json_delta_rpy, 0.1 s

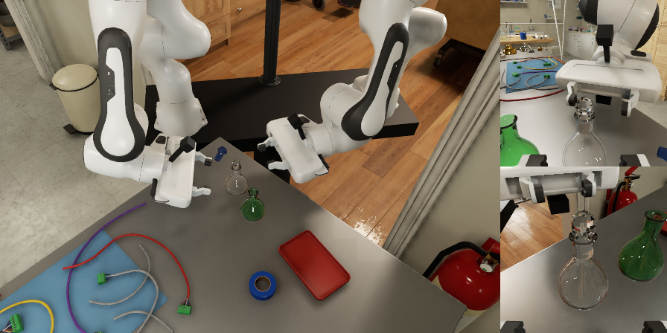R 466 -282 62, 10 95 -31, 99 -11 0, 80. L 457 -126 102, 21 -98 0, -98 -21 0, 49. Camera 1081 -265 769, -66 10 -74, 14 99 1

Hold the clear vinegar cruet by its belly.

{}
